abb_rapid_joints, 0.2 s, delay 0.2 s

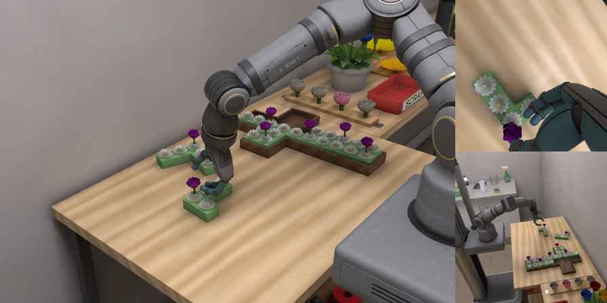R joints 32 55 68 107 108 -56 63, 506 137 89, 76 6 -64, -64 -5 -77, 31, tips 13 17 104, 18 61 105, 3 61 105. Torso joints 542. Base. Camera -125 756 647, 58 -64 -49, -75 -67 -1
MoveAbsJ [31.5,55.5,67.5,106.9,107.6,-55.5,63.2], vmax, fine, tool0;
g_MoveTo 30.5;
Set_thumb [12.9,17.5,104.0];
Set_index [18.1,60.6,105.2];
Set_middle [3.4,60.6,105.2];
Set_torso [542.1];
Set_base [0.0,0.0,0.0];

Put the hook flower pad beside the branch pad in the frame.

MoveAbsJ [27.8,59.6,63.8,101.2,105.8,-54.9,61.4], vmax, fine, tool0;
g_MoveTo 31.1;
Set_thumb [13.1,17.4,104.0];
Set_index [18.1,60.7,105.2];
Set_middle [3.4,61.2,105.2];
